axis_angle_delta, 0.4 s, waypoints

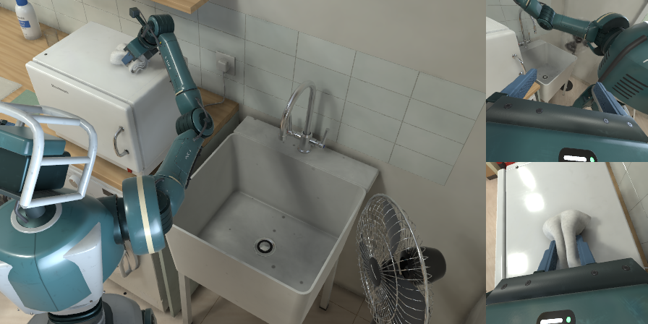R 661 -236 715, 47 47 -74, 71 -71 0, 35. L 318 70 708, -27 -91 -32, -95 30 -5, 110. Camera -669 -254 1613, 66 -18 -73, -24 -97 2

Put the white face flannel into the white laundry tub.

right position: -1.2 -1.3 5.4; rotation: -0.95 -0.02 0.30 0.5; gripper: 1.9
left position: 0.0 0.0 0.0
